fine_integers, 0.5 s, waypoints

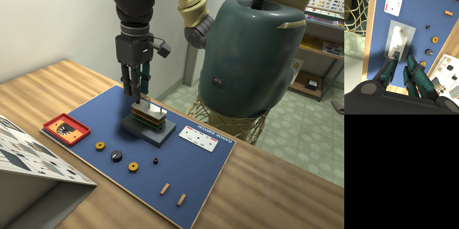R 628 -27 967, 0 0 -100, 98 21 0, 22. Camera 927 346 1291, -59 -47 -65, -68 73 10
62795,-2650,96747,19766,24379,29,2158

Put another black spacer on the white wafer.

67041,7562,93795,19787,24371,58,3758
